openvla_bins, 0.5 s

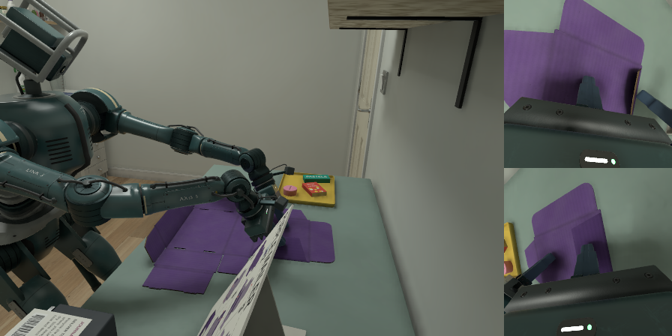R 72 186 880, 53 70 47, -16 63 -76, 0. L 95 163 1001, 45 89 -3, -15 4 -99, 0. Base. Camera 523, 2 -94 -35

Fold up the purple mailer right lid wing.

130 144 148 123 128 128 3 130 114 129 138 129 127 2 128 128 128
